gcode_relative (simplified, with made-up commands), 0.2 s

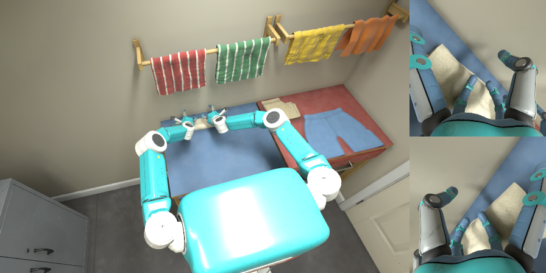R 693 -48 845, 83 10 -55, -56 24 -80, 49, tips 0 -52 124, 98 0 107, 0 10 122, -32 0 123. L 696 88 845, 81 -12 -57, 58 10 81, 50, tips 0 53 124, 97 0 107, 0 -10 123, -31 0 123. Base. Camera -126 147 1868, 55 -10 -83, -25 -97 -5

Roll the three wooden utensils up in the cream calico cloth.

T1 G91 G1 X-0.2 Y0.1 Z1.3 A0.3 B0.0 C0.0 S50.9
T2 G91 G1 X-0.3 Y0.6 Z1.9 A0.0 B0.0 C0.0 S56.2
T2 M100 (middle) 0.0 0.8 -1.0
